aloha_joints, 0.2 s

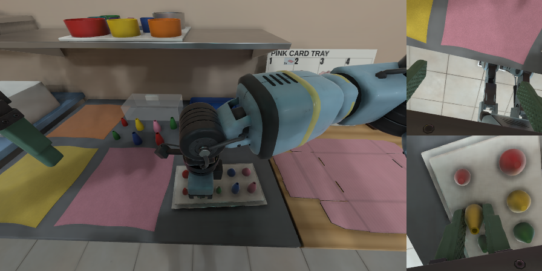R joints 137 12 -101 114 -78 77 8, 378 12 37, 1 0 -100, 100 1 1, 22. L joints 16 121 51 127 -47 95 -123, 327 283 237, 0 0 -100, 0 -100 0, 110. Torso joints 347. Base. Head 2 44. Camera 216 2 392, 72 2 -70, 3 -100 0
[0.286, 2.110, 0.884, 2.216, -0.814, 1.654, -2.150, 1.00, 2.398, 0.206, -1.754, 1.981, -1.369, 1.347, 0.144, 0.20, 0.347, 0.000, 0.000, 0.000, 0.029, 0.770]

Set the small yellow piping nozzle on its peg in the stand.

[0.286, 2.109, 0.883, 2.216, -0.814, 1.655, -2.150, 1.00, 2.392, 0.203, -1.758, 1.980, -1.376, 1.342, 0.146, 0.15, 0.347, 0.000, 0.000, 0.000, 0.028, 0.770]
